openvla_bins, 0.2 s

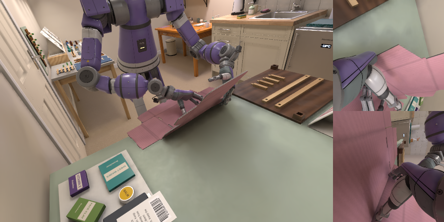R 136 4 787, 57 80 -17, 77 -45 46, 96, tips 15 -12 123, 23 106 124, 4 107 125, -13 107 122. L 221 -84 721, -73 55 -41, -55 -82 -13, 96, tips 15 12 123, 21 -106 124, 4 -106 125, -12 -107 121. Base. Camera 1261, -14 -82 -56

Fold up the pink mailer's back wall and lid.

129 131 123 129 132 131 255 128 128 128 127 125 130 128 128 128 128 128 128 128 133 121 129 132 131 254 128 128 128 128 128 128 128 128 128 128 128 128 128 128 128
